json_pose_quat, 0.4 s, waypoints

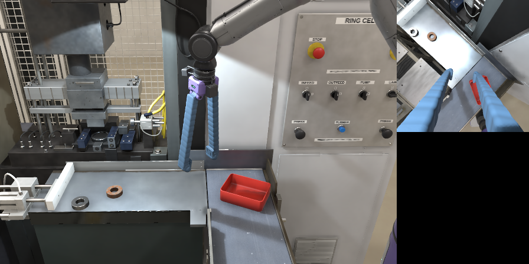R 722 280 179, 10 -4 -99, -15 -99 2, 91. Camera 12 1017 833, 61 -63 -47, -72 -69 0
{"arm": {"position": [0.722, 0.280, 0.179], "rotation": [0.015, 0.996, -0.073, 0.054], "gripper": 0.091}}

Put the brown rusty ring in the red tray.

{"arm": {"position": [0.833, 0.366, 0.131], "rotation": [0.014, 0.991, -0.098, 0.091], "gripper": 0.087}}
